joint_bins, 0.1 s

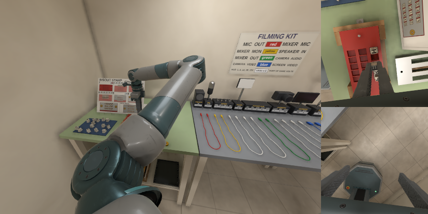R joints 118 29 -90 107 -63 95 -101, 514 -96 257, 0 0 -100, 0 -100 0, 128. L joints 111 19 91 105 73 77 19, 293 706 106, -1 0 -100, 63 78 -1, 15. Torso joints 617. Base. Head 60 31. Camera 101 79 526, 43 74 -51, 86 -50 0

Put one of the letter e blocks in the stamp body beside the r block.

128 128 128 128 128 128 128 255 128 128 128 128 128 128 128 0 128 128 128 128 128 128
